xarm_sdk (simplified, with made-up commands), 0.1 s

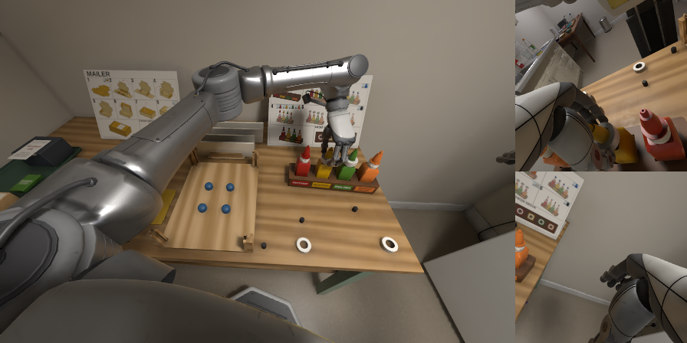R 538 -439 247, 0 0 -100, 100 0 0, 104, tips 9 -10 133, 25 112 135, 6 113 135, -11 113 131. L 608 -62 130, 0 0 -100, 83 56 0, 39, tips 14 -23 134, 25 -78 135, 6 -78 136, -12 -47 60. Base. Camera 130 23 533, 62 22 -75, 33 -94 0
right.set_servo_cartesian([538.4, -439.4, 247.0, -179.9, 0.0, 90.0])
right.set_gripper_position(850)
right.move_thumb(8.8, -10.0, 133.1)
right.move_index(24.9, 112.2, 134.9)
right.move_middle(6.5, 112.7, 135.3)
right.move_ring(-11.4, 113.1, 131.3)
left.set_servo_cartesian([607.8, -61.8, 129.6, 179.9, -0.2, 124.0])
left.set_gripper_position(320)
left.move_thumb(14.0, -22.7, 133.7)
left.move_index(25.4, -78.3, 135.4)
left.move_middle(6.4, -77.5, 135.7)
left.move_ring(-11.5, -46.9, 60.2)
base.move(0.0, 0.0, 0.0)

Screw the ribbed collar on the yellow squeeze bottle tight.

right.set_servo_cartesian([538.4, -439.6, 246.9, -179.9, 0.0, 90.0])
right.move_middle(6.5, 112.7, 135.4)
left.set_servo_cartesian([607.5, -62.4, 142.5, 179.9, -0.2, 124.5])
left.set_gripper_position(406)
left.move_thumb(13.0, -17.1, 133.8)
left.move_index(25.4, -84.9, 135.3)
left.move_middle(6.4, -84.3, 135.2)
left.move_ring(-11.5, -45.9, 64.2)
base.move(0.1, 0.0, 0.0)
